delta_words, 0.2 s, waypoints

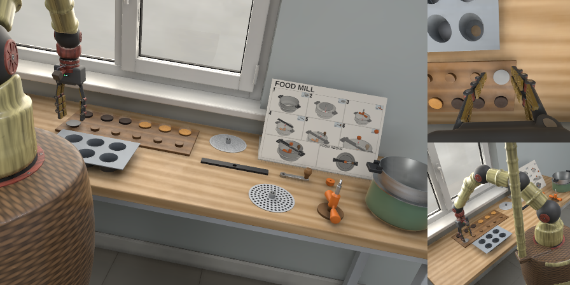R -436 599 1229, 1 100 -2, -99 1 13, 63. Base. Camera 668, 6 47 88, 99 -13 0

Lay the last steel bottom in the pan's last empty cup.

R left 4 down 16 away 22 tipaway 1 B500500500
